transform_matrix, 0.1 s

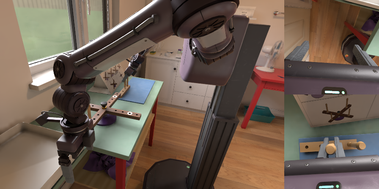R 502 -333 102, 50 -4 -87, -8 -100 0, 13. L 424 463 156, 0 0 -100, 0 -100 0, 110. Base. Camera 212 782 568, 11 -89 -45, -98 -16 7
right matrix: 0.863 -0.076 0.499 0.502 -0.067 -0.997 -0.036 -0.333 0.501 -0.002 -0.866 0.102; gripper: 0.013
left matrix: 1.000 0.000 -0.002 0.424 0.000 -1.000 -0.001 0.463 -0.002 0.001 -1.000 0.156; gripper: 0.110
base: 0.000 0.000 0.000

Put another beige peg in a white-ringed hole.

right matrix: 0.866 -0.033 0.500 0.503 -0.030 -0.999 -0.014 -0.300 0.500 -0.002 -0.866 0.127; gripper: 0.000
left matrix: 1.000 0.000 -0.003 0.424 0.000 -1.000 -0.002 0.463 -0.003 0.002 -1.000 0.156
